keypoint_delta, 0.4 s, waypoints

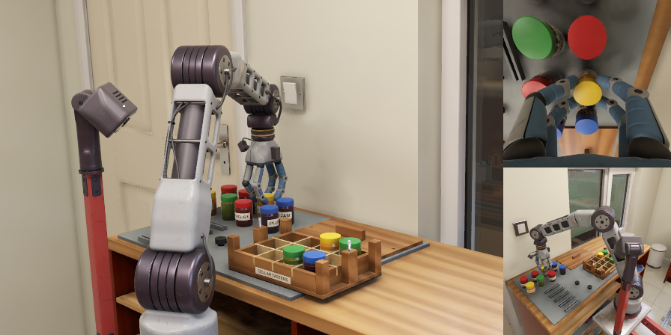R 11 534 2018, 0 100 0, 73 0 69, 24, tips 19 -20 146, 18 21 146, -18 20 146, -18 -19 146. Base. Camera 601, -1 22 98, 100 5 0

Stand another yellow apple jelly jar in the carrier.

R501441488510500511488500489t500511496i500484495m500484494r500515494 B500500500
